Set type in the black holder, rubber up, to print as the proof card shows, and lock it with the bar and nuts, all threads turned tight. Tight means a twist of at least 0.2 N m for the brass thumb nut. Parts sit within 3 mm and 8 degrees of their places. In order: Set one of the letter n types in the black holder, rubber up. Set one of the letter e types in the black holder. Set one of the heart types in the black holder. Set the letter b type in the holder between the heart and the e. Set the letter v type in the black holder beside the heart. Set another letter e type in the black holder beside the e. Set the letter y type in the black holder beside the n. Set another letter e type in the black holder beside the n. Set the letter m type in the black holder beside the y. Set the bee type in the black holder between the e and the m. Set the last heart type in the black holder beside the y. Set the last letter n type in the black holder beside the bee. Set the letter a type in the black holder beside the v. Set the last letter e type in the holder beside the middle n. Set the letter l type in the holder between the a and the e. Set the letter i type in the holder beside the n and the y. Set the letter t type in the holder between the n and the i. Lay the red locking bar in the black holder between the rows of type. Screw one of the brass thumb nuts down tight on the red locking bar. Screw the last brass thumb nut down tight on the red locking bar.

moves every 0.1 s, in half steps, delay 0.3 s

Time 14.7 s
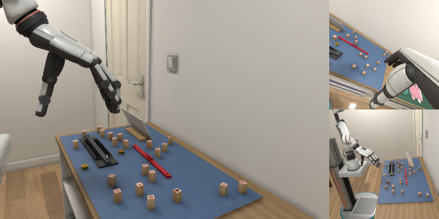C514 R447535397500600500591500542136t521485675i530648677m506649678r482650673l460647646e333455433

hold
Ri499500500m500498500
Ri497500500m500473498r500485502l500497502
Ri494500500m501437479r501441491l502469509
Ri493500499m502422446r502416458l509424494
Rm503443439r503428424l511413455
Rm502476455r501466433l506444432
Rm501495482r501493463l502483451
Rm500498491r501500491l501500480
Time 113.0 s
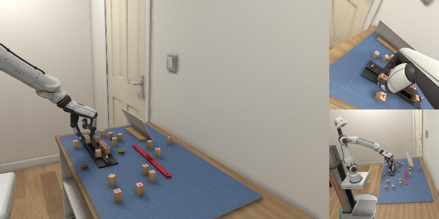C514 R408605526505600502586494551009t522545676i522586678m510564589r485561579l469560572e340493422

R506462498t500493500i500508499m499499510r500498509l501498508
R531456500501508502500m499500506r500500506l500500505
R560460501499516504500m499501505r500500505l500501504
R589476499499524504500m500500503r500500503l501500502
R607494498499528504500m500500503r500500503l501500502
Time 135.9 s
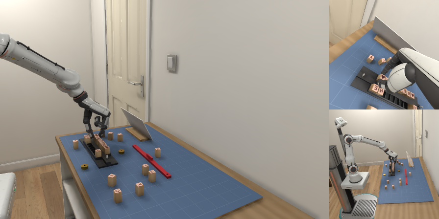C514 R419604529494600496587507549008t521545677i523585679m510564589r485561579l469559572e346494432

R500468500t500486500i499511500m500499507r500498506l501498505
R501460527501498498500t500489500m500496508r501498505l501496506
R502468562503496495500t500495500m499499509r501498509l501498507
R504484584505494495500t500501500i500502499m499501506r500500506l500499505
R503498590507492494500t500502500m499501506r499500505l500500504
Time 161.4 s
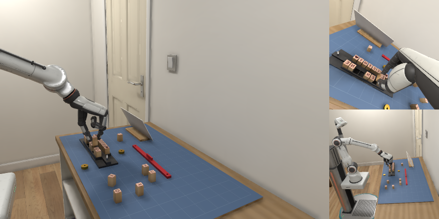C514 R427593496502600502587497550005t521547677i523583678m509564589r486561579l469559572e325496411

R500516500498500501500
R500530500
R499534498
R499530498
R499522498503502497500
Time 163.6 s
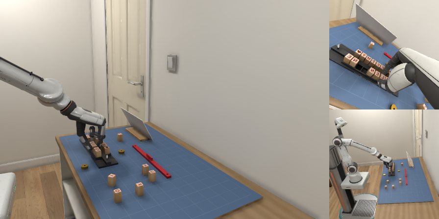C514 R426603496508600504586491550005t521547677i523583678m509564589r486561579l469559572e327495411

Rt500499500i500502500
Rt500498500i500502500
Rt501497500i500503500
Rt500496500i499505500m500497504r500500504l501498505
R499496498t500499500i499503500m500497506r500499505
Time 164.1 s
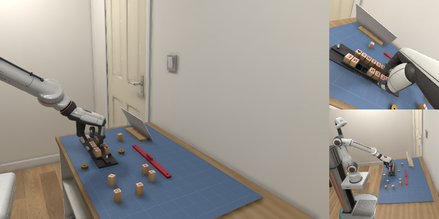C514 R426604496508600504586491550009t521545677i523585679m509564589r486561579l469559572e327495411

R499480498t500495500i499508500m500499505r500498504l500499503
R504464493500504500500t500493500i499510500m500500510r500496506l501498506
R521464463499518502500r500497506
R539474430499532504500i500504500l500500505
R551484410499542504500m499500503r500500503l500500503
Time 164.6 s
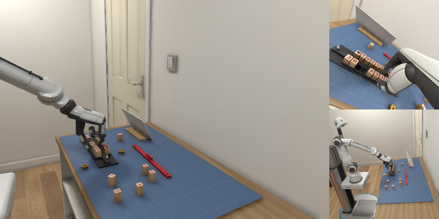C514 R426601496509600504586490549015t521540677i522592678m509562595r486559584l469557576e326496410

R556496400497548505500m499500503r500500503l500500503
R559500395497550505500r500500503
R557500396497548503500
R557500394497548503500
R559500393497550503500
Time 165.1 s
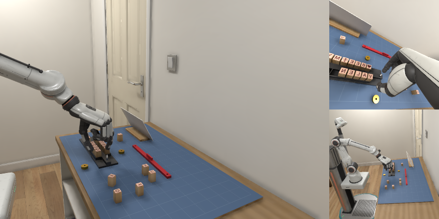C514 R438596474505600502598495517024t521535677i522599679m509561604r486557592l469556584e321496411

R554502401497546503500
R549508410497542503500
R535518437496530501500
R519524464498518499500
R509516485498508499500
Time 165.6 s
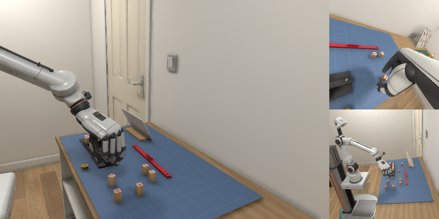C514 R452597447500600502596500473024t521535677i522599679m509561605r486557593l469556584e327495419

hold
hold
hold
R499510498t500503500i499496500
R499522498500498500500t500509500i500490500
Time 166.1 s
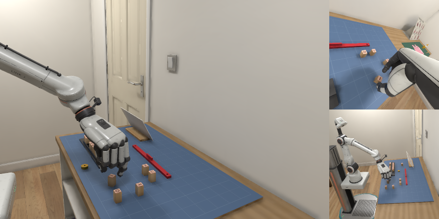C514 R456600440500600501592501462024t521535677i522599679m509561605r486557593l469556584e333494421

R498528501t500512500i500486500
R498524501t500512500i501485500
R498514501t500510500i500492499
R499504498t500501500
Rt500503498i501493497
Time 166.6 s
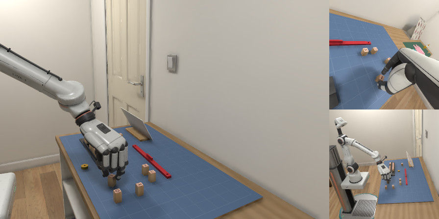C514 R456605440500600501593500463009t521544677i522588679m509561605r486557593l469556584e335494422

Rt501508497i502488497m500500496r500501497l501500497
Rt501513496i502486496r500500496l501501496
Rt502514496i502488496m500500495r500500496
R500496500t502515496i502488496m500500495r500500496l501501496
R500480500t502514496r500500496
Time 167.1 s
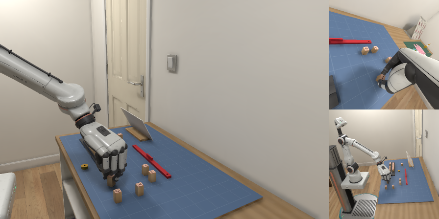C514 R456606440500600501593500463005t521546677i523582678m509562603r486557592l470556583e336494422

R497462505499498498500m500500496r500501496l501501497
R484448527498490499500m500500496r500501496l500501497
R471444553498482501500
R457456578501474502500m500500496r499501496l500501497
R446474593501468502500m500500496l500501497
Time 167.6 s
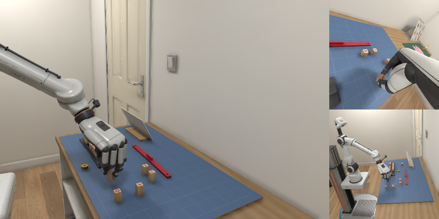C514 R456601441501600500593499464005t521546677i523582678m509562597r486557585l470557577e334494421

R442488600501464502500
R442496602503464503500m500501496r500502498l500501498
R443500604503464503500
R445502604503464503500
R443502604503464503500r499502499
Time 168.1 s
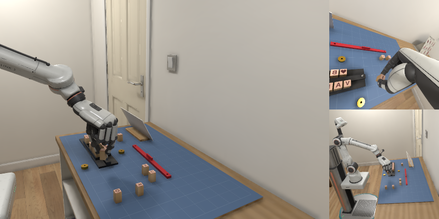C514 R443592464501600499600499491005t521546676i523582678m509563592r486558581l469559573e324495415

R442500602503466503500
R442500602503466503500
R444502600503464503500
R447502595503466503500
R453502587503470503500
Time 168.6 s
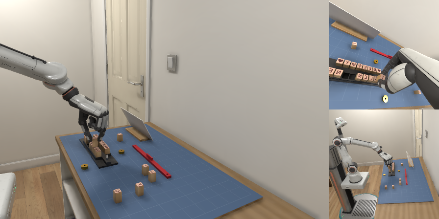C514 R428592493501600499597500523005t521546676i523582678m509564589r485561579l469560572e327495411

R463508564503478503500
R477512539503486503500
R488508518
R497502503504498501500
R499500498
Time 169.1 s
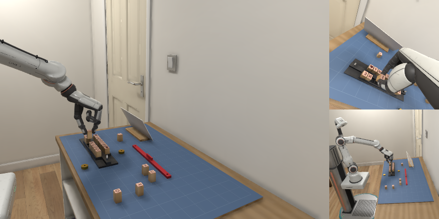C514 R416593515500600498588501547005t521546676i523582678m509564589r485561579l469560572e334494414

hold
R501502498
R499514498501500498500
R499528498503498495500
R499532498
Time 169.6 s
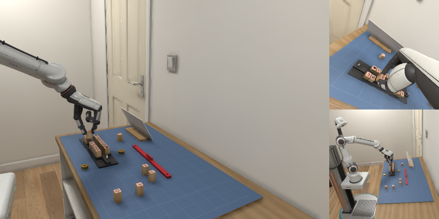C514 R415594516499600500587500549005t521546676i523582678m509564589r485561579l469560572e335494415

R499530498
R499522496501500496500
R497516495504502493500
R495508497506500492500
R495506497506500492500
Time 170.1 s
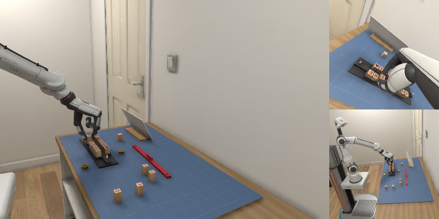C514 R415601516502600501587498550005t521546676i523582678m509564589r485561579l469560572e336494416

R497502497504500493500
hold
R499498498500500500500
R500500500
Rt502510497i501491497
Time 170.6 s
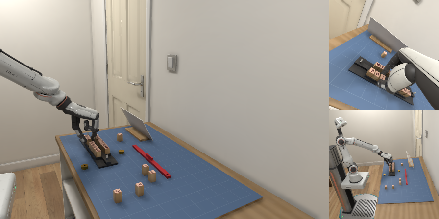C514 R414603516509599505586490549005t521546676i523582678m509564589r485561579l469560572e335494414

Rt501503499i501497499
R501500498t500499500i500501500
Rt500499500i500501500
R499500498t500498500i500502500
Rt500498500i500502500
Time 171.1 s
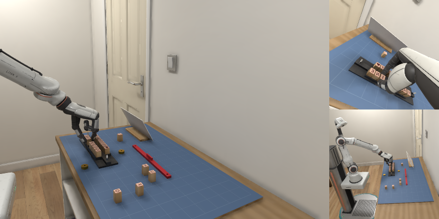C514 R414604516509600505586490549006t522546676i523583678m509564589r485561579l469560572e335494415

Rt500496500i499506500m500499502r500499502l500499502
Rt500497500m500500503l500500504
R499490498t500496500i499506500m500498510r500497509l501497507
R502472499t500492500i499510500m500500507r500499506l501498504
R515462510499516502500t500494500m500500505r500499504l502496505
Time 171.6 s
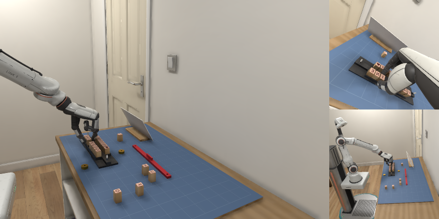C514 R414604516509600505586490549012t521542677i523587678m509563590r485560580l468559573e335494415

R538466527499544504500m500500503r500500503l501498504
R555478543497564505500m500500503l501498504
R563492550497572505500m500500503r500500503
R563498551499574504500m500500503r500500503l501500502
R563500550499572504500m500500503r500500503
